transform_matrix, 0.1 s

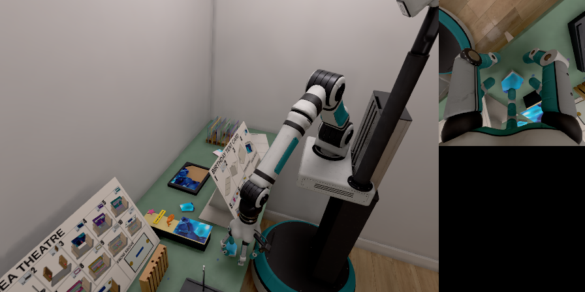R 298 546 49, 5 12 -99, 100 0 5, 73, tips 0 -45 147, 42 -14 147, 26 36 147, -26 36 147, -42 -14 147. Base. Camera 195 1098 841, 28 -79 -55, -93 -37 4
matrix: -0.010 0.999 0.053 0.298 0.993 0.004 0.122 0.546 0.121 0.054 -0.991 0.049; gripper: 0.073; thumb: 0.000 -0.045 0.147; index: 0.042 -0.014 0.147; middle: 0.026 0.036 0.147; ring: -0.026 0.036 0.147; little: -0.042 -0.014 0.147
base: 0.000 0.000 0.000

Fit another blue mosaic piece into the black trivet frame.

matrix: -0.045 0.989 0.137 0.318 0.959 0.005 0.283 0.534 0.279 0.144 -0.949 0.062; gripper: 0.076; thumb: 0.000 -0.046 0.147; index: 0.043 -0.015 0.147; middle: 0.027 0.037 0.146; ring: -0.027 0.038 0.147; little: -0.044 -0.014 0.147
